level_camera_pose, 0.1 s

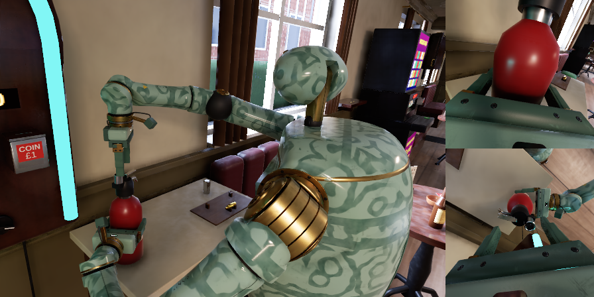R -266 331 776, 0 100 2, 14 2 -99, 84. L -266 524 783, 2 0 100, 100 0 -2, 93. Base. Camera 647, 2 32 95, 100 -6 0
R434583444500600502514502401084 L433631446502500600600500498093 B500500500

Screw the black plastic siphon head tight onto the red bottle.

R434584444500600502561501421084 L433631446502500600600501498083
